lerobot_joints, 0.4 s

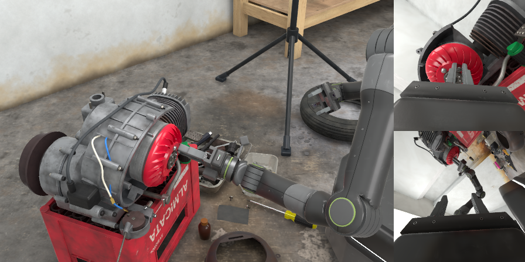R joints 26 3 37 102 -105 -165, 456 -37 315, -21 95 23, -67 3 -74, 58. L joints -20 35 97 -95 -38 70, 436 551 412, 85 49 19, 40 -35 -85, 12. Torso joints 229. Camera -332 1044 1117, 67 -47 -58, -60 -80 -4
{"right_j1.pos": 25.5, "right_j2.pos": 3.2, "right_j3.pos": 37.2, "right_j4.pos": 102.1, "right_j5.pos": -105.1, "right_j6.pos": -165.3, "right_grip.pos": 53, "left_j1.pos": -20.2, "left_j2.pos": 35.2, "left_j3.pos": 97.3, "left_j4.pos": -94.8, "left_j5.pos": -38.1, "left_j6.pos": 70.4, "left_grip.pos": 11, "t1.pos": 228.9}

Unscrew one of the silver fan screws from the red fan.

{"right_j1.pos": 25.5, "right_j2.pos": 3.2, "right_j3.pos": 37.2, "right_j4.pos": 102.1, "right_j5.pos": -105.1, "right_j6.pos": -165.3, "right_grip.pos": 53, "left_j1.pos": -20.2, "left_j2.pos": 35.4, "left_j3.pos": 97.2, "left_j4.pos": -95.2, "left_j5.pos": -38.2, "left_j6.pos": 75.3, "left_grip.pos": 25, "t1.pos": 228.9}
